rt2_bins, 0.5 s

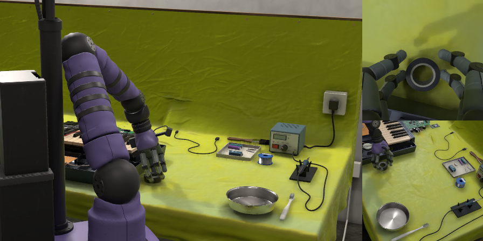R 309 360 30, 28 -15 -95, -48 -88 0, 46, tips 19 -31 146, 18 31 147, -18 35 147, -18 -35 147. Camera -348 -1314 672, 39 89 -25, 92 -40 2

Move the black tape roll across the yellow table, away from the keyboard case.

0 133 121 141 128 128 128 161 128 128 128 128 128 128 128 126 128 128 131 127
